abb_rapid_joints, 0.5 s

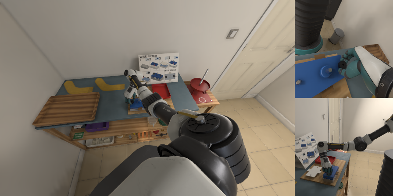R joints 46 16 47 46 -106 -105, 520 -286 891, 0 0 -100, -19 98 0, 23, tips 15 27 124, 25 65 125, 5 65 125, -10 43 56, -22 42 51. Torso joints 440. Base. Head -41 50. Camera 51 -55 1539, 49 -42 -77, -65 -76 0
MoveAbsJ [46.2,15.6,46.8,46.0,-105.6,-105.2], vmax, fine, tool0;
g_MoveTo 23.0;
Set_thumb [15.4,27.0,124.2];
Set_index [24.6,65.3,125.4];
Set_middle [5.1,64.8,124.8];
Set_ring [-9.8,43.1,55.5];
Set_little [-21.7,41.6,50.9];
Set_torso [440.1];
Set_base [0.0,0.0,0.0];
Set_head [-40.7,49.7];

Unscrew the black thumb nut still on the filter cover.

MoveAbsJ [29.2,20.0,74.3,52.2,-90.7,-66.9], vmax, fine, tool0;
g_MoveTo 39.9;
Set_thumb [14.9,18.7,124.5];
Set_index [23.8,74.0,124.8];
Set_middle [6.1,73.1,124.9];
Set_ring [-9.8,41.1,61.5];
Set_little [-20.7,38.6,53.9];
Set_base [-0.1,0.2,0.0];
